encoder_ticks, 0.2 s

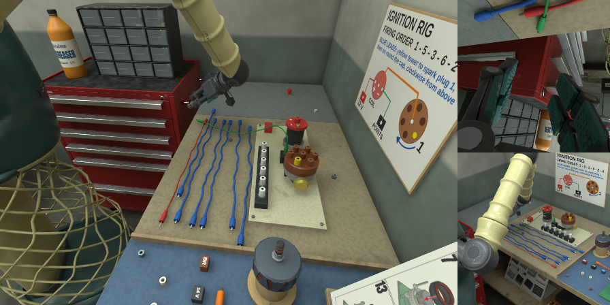R joints 129 11 14 98 35 -59 44, 700 -25 126, -33 71 -62, -91 -42 1, 50. Torso joints 657. Base. Camera 507 -868 520, 27 74 -61, 94 -35 -1
3515,2168,2206,3164,2449,1373,2547,50,657,0,0,2048

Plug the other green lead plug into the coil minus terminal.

3476,2207,2235,3183,2509,1426,2526,50,657,0,0,2048
